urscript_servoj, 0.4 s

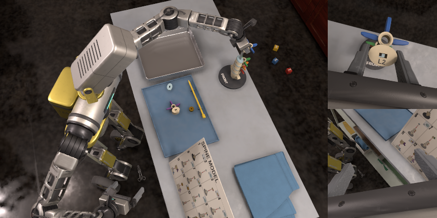R joints -23 54 46 127 -61 93 -75, 283 -286 262, 18 78 -60, 95 3 32, 110. L joints 102 57 -94 61 -107 75 41, 597 522 291, 41 30 -86, 58 -81 0, 45. Torso joints 421. Base. Camera 472 -455 1477, -12 41 -91, 95 30 1
servoj([-0.4051, 0.9474, 0.8069, 2.2111, -1.0724, 1.6279, -1.3041]) # right
rq_move(0) # right
servoj([1.7789, 0.9931, -1.6493, 1.0684, -1.8654, 1.3014, 0.7222]) # left
rq_move(150) # left
set_torso([0.421])
set_base([0.000, 0.000, 0.0000])

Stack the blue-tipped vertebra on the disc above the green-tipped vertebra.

servoj([1.7581, 1.0022, -1.6519, 1.0758, -1.8706, 1.2777, 0.7296]) # left
rq_move(173) # left
